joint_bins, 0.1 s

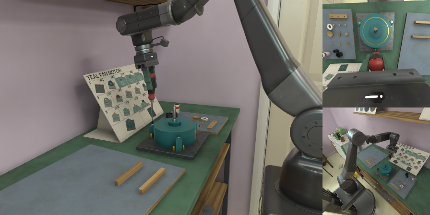R joints 11 41 58 -1 92 167, 587 -176 222, -19 1 -98, -3 100 2, 33. Torso joints 454. Base. Camera 187 648 403, 39 -88 -28, -92 -40 -3

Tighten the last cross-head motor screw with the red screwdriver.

128 128 128 128 128 128 53 128 128 128 128
